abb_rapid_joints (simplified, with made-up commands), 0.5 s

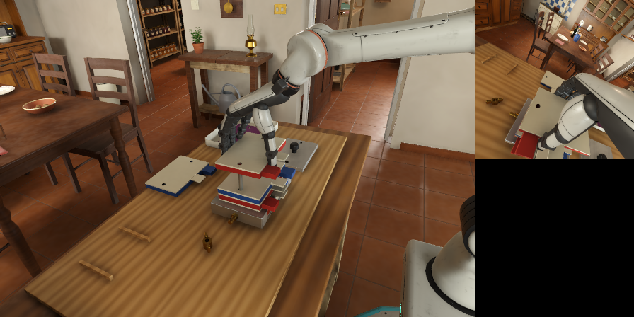R joints 0 -8 108 -10 50 -7, 600 34 175, 1 11 -99, 99 -10 -1, 115, tips 20 -2 178, 30 132 179, 6 135 178, -18 138 173, -39 132 153. Torso joints 379. Base. Camera 302 627 566, 41 -75 -52, -89 -46 -5
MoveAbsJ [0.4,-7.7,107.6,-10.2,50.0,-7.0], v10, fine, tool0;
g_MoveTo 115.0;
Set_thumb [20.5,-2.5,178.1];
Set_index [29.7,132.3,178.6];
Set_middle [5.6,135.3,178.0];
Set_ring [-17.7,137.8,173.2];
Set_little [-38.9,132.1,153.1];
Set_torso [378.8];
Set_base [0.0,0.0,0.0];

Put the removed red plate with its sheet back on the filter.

MoveAbsJ [0.2,-7.5,109.9,-9.8,46.8,-5.8], v40, fine, tool0;
g_MoveTo 100.4;
Set_thumb [19.4,33.5,179.1];
Set_index [29.7,109.3,178.6];
Set_middle [5.5,123.5,177.9];
Set_ring [-17.9,132.8,173.1];
Set_little [-38.9,132.2,153.4];
Set_base [-0.1,-0.1,0.0];
